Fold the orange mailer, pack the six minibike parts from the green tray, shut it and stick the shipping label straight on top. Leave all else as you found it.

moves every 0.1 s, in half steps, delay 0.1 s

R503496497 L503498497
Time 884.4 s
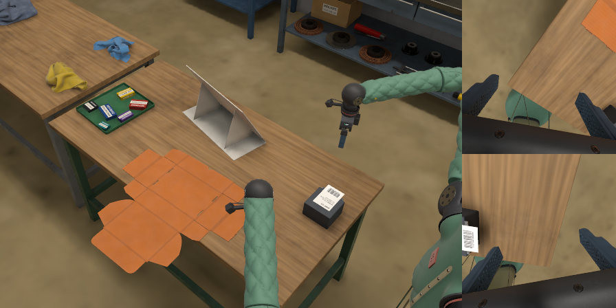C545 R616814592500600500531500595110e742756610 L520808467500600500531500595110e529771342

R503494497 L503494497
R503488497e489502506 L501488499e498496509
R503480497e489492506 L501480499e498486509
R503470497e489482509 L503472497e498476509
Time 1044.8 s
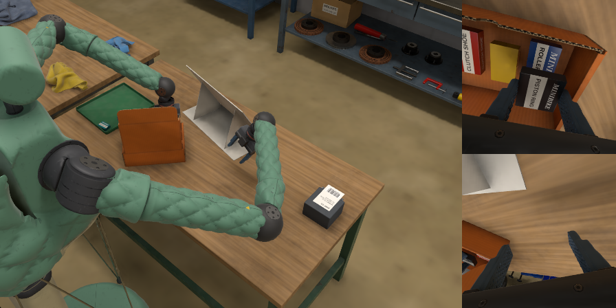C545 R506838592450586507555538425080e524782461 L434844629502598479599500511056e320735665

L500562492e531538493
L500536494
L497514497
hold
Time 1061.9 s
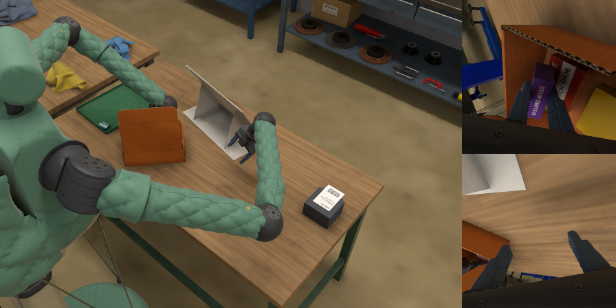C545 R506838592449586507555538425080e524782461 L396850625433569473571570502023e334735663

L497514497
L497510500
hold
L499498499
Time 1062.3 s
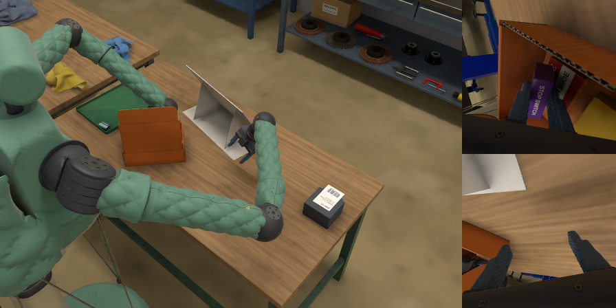C545 R506838592449586507555538425080e524782461 L396852624432568472569572507023e335737663

hold
L499498499500500500510
L499498499500500500509
hold
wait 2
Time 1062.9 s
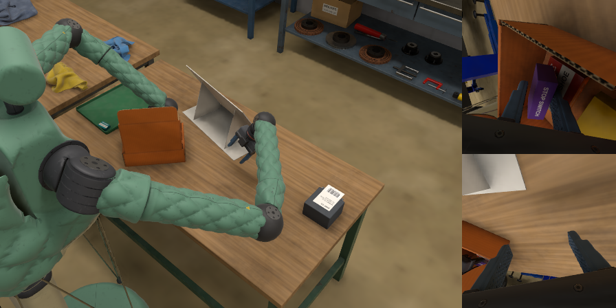C545 R506838592449586507555538425080e524782461 L396852624432568472569572507032e335737663

L504498501
L513500501
L516500501
L517500499
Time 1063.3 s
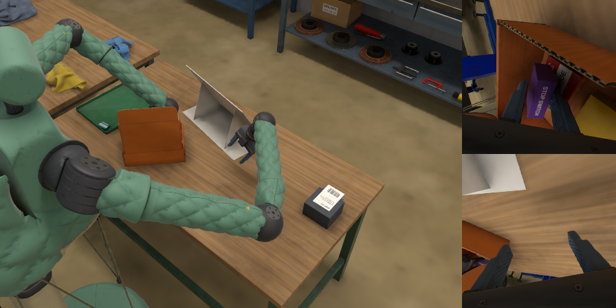C545 R506838592449586507555538425080e524782461 L397852624432568472569572507032e336738663

L518496501
L520490502501500499503
L520478505501500496500e522492496
L520466508502500489510
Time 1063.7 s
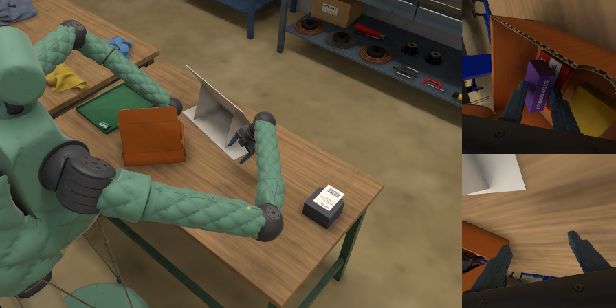C545 R506838592449586507555538425080e524782461 L402852625432568472569572507032e339738662

L516452512503500476500
L508448518503500467507
L500446521504500463500
L493450523503502464503
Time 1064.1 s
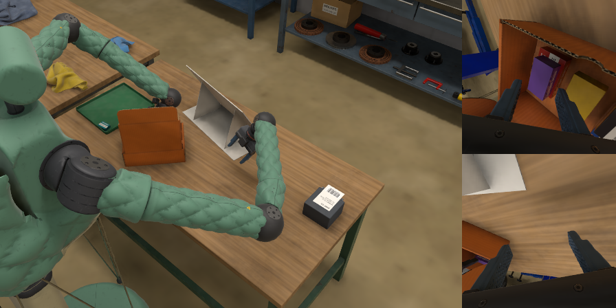C545 R506838592449586507555538425080e524782461 L405843628443578473579560508049e332731664

L473448530500510467500e415468507
L452448538497520473500
L431448543496526478500
L419454545495528479504
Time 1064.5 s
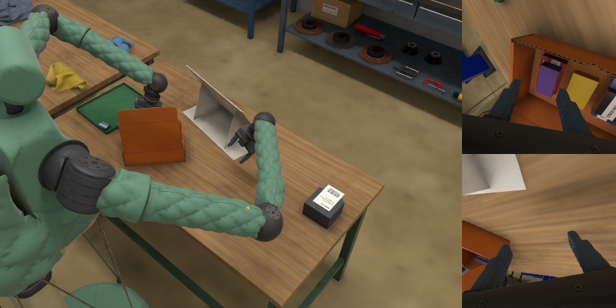C545 R506838592449586507555538425080e524782461 L400833634461589477592540502052e311723665

L413468545495530479500e390490487
L410482545495530482500e392494482
L412500547495530482500e396504478
L413520545495530482505e408514476
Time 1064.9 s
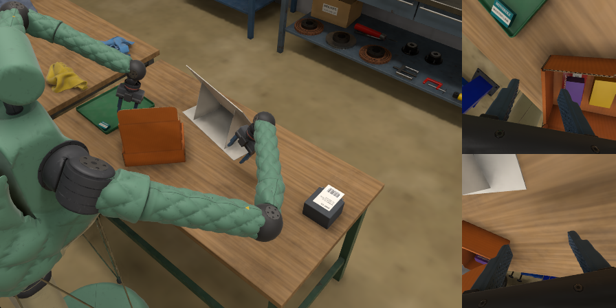C545 R506838592450586507555538425080e524782461 L383826644471594481595525480056e284720662

L417538543495530482500e420522475
L420548541496528483500e430520476
L422560538496526483500e441526476
L427560536496526483503e444526476
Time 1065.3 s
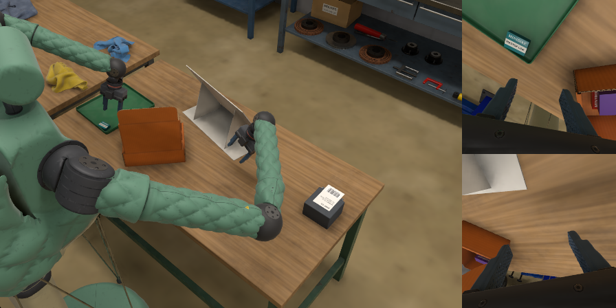C545 R506838592450586507555538425080e524782462 L367832653479596482591513462061e263723656

L438552533498522485500e458520481
L453540522499516489500e474516487
L472522513500510494500e494506497
Le507504504
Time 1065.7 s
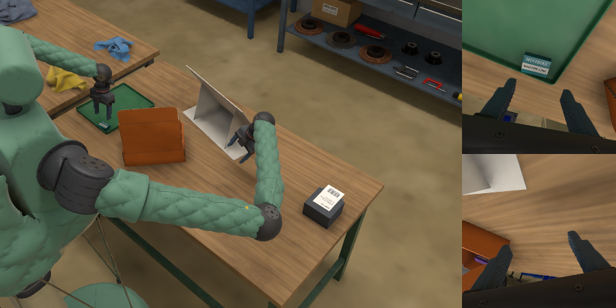C545 R506838592450586507555538425080e524782462 L352845661488598483584501445064e251727650

hold
hold
hold
hold
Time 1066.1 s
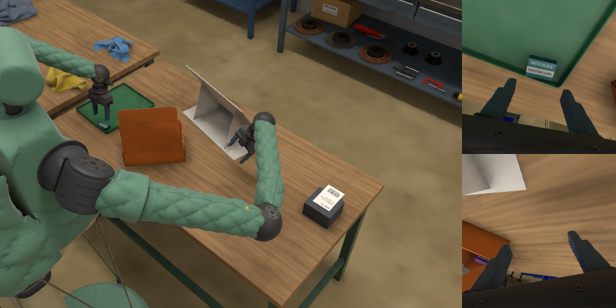C545 R506838592449586507555538425080e524782462 L351847661488598483583500444064e250727650

L500516500501500499497
L501538501500500500496
L501554501e536528517
L501558501e533536514
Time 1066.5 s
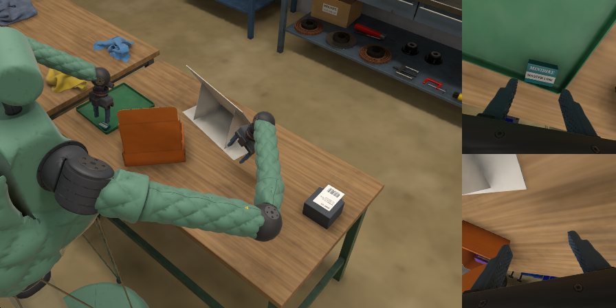C545 R506838592450586507555538425080e524782462 L351852662488598482583500444060e252729651

L499550499501498499500
L499532499
L500512497
hold
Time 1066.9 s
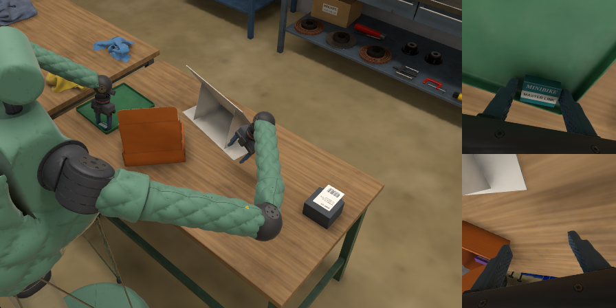C545 R506838592450586506555538425080e524782462 L351862662488598482583500445060e255734652

hold
L501496499500500500479
hold
hold
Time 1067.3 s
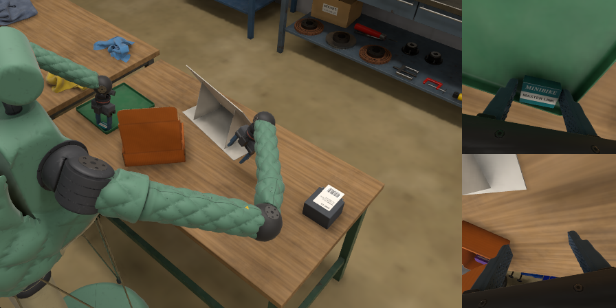C545 R506838592450586507555538425080e524782462 L351862662489598482583500445060e255734652

hold
hold
hold
L500468497
L503440494
